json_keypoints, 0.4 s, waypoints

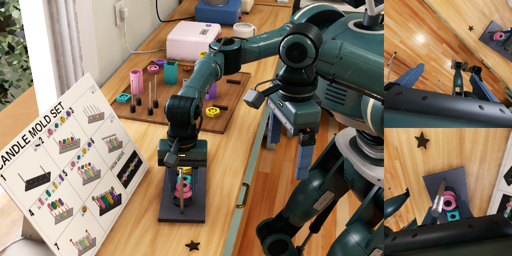R 521 101 60, -1 -1 -100, 96 -28 0, 40. L 381 336 284, 0 0 -100, 0 -100 0, 110. Base. Camera 733 1017 786, -21 -83 -51, -97 24 0
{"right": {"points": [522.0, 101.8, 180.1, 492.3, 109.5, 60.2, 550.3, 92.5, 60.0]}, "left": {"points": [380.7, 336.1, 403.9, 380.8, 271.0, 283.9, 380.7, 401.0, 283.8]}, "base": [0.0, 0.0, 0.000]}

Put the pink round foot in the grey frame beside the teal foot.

{"right": {"points": [522.0, 101.3, 170.5, 497.7, 107.5, 50.6, 545.1, 93.6, 50.4]}, "left": {"points": [380.5, 336.0, 404.0, 380.6, 270.9, 284.0, 380.4, 400.9, 283.9]}}
